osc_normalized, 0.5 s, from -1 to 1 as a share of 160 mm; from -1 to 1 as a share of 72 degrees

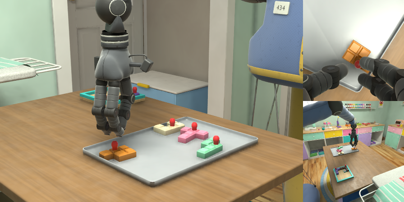R 878 28 79, 0 -1 -100, 89 45 -1, 16, tips 0 -20 176, 15 19 178, -15 19 178. Camera 1444 832 408, -62 -74 -27, -77 64 -1

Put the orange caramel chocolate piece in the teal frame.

[0.031, 0.010, -0.043, 0.001, -0.001, 0.002, 0.78, 0.000, 0.000, 0.000, 0.000, 0.000, 0.000, 0.000, 0.000, 0.000]
